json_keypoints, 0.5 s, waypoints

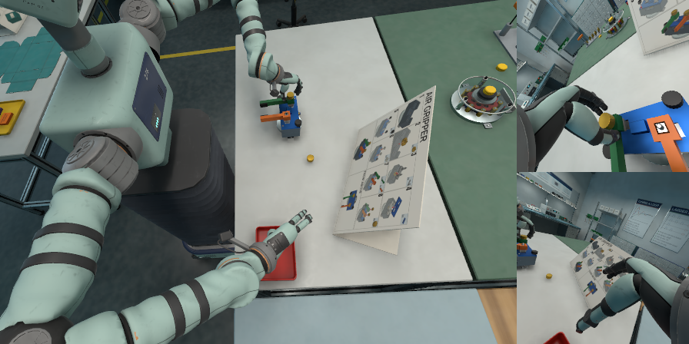R 387 -307 1086, 14 50 -85, 88 32 34, 81, tips 13 -10 103, 18 89 104, 3 90 105. L 444 196 985, 0 0 -100, -90 -45 0, 40, tips 12 -13 104, 18 -65 105, 3 -65 106. Base. Camera 381 -484 1714, -8 46 -88, 99 -4 -12
{"right": {"points": [369.7, -367.4, 1188.5, 342.6, -323.2, 1069.2, 431.4, -290.6, 1103.5], "thumb": [12.6, -10.3, 103.3], "index": [17.8, 89.0, 104.3], "middle": [3.4, 89.6, 105.3]}, "left": {"points": [443.6, 195.5, 1105.5, 417.0, 182.5, 985.4, 470.5, 209.1, 985.5], "thumb": [12.5, -12.8, 104.5], "index": [17.7, -65.1, 105.3], "middle": [3.1, -65.1, 105.5]}, "base": [0.0, 0.0, 0.000]}

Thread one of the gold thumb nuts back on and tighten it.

{"right": {"points": [370.2, -367.7, 1188.2, 343.0, -323.5, 1068.9, 431.8, -290.9, 1103.1]}, "left": {"points": [445.2, 196.2, 1104.9, 433.0, 191.0, 984.9, 457.0, 202.2, 984.9], "thumb": [12.5, -22.4, 104.6], "index": [17.8, -54.4, 104.6], "middle": [3.1, -54.9, 104.8]}, "base": [0.5, 0.2, 0.000]}
